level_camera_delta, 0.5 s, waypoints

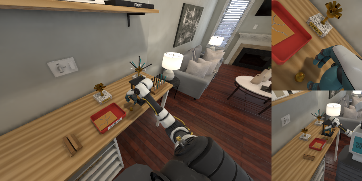R -33 529 519, 0 100 0, -85 0 53, 42, tips 15 19 124, 24 75 125, 6 75 125, -10 40 66, -21 39 59. Base. Head -37 38. Camera 625, 0 62 78, 100 0 0

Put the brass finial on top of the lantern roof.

R497578493500497500501t500500500i500500500m500500500r500500500l500500500 B500500500
